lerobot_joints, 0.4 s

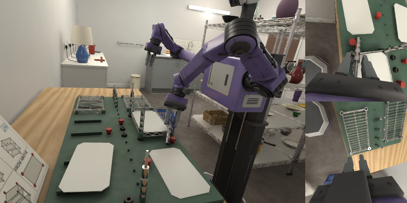R joints 116 72 93 117 -33 -128 0, 444 -296 263, 21 0 -98, 98 3 21, 20. L joints 127 17 49 121 -61 -98 20, 434 153 71, 32 50 -80, 94 -27 21, 32. Torso joints 673. Base. Camera 728 832 407, -27 -91 -32, -96 25 10
{"right_j1.pos": 116.1, "right_j2.pos": 71.9, "right_j3.pos": 92.6, "right_j4.pos": 116.9, "right_j5.pos": -33.0, "right_j6.pos": -127.7, "right_j7.pos": 0.3, "right_grip.pos": 21, "left_j1.pos": 126.6, "left_j2.pos": 17.1, "left_j3.pos": 49.1, "left_j4.pos": 121.1, "left_j5.pos": -60.9, "left_j6.pos": -97.8, "left_j7.pos": 20.5, "left_grip.pos": 34, "t1.pos": 672.8, "forward.pos": 0.0, "left.pos": 0.0, "turn_left.pos": 0.0}

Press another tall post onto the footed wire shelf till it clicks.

{"right_j1.pos": 116.0, "right_j2.pos": 72.0, "right_j3.pos": 92.6, "right_j4.pos": 117.0, "right_j5.pos": -33.1, "right_j6.pos": -127.6, "right_j7.pos": 0.2, "right_grip.pos": 21, "left_j1.pos": 125.0, "left_j2.pos": 18.1, "left_j3.pos": 49.0, "left_j4.pos": 121.0, "left_j5.pos": -62.9, "left_j6.pos": -97.7, "left_j7.pos": 20.9, "left_grip.pos": 34, "t1.pos": 673.4, "forward.pos": 0.0, "left.pos": 0.0, "turn_left.pos": 0.0}
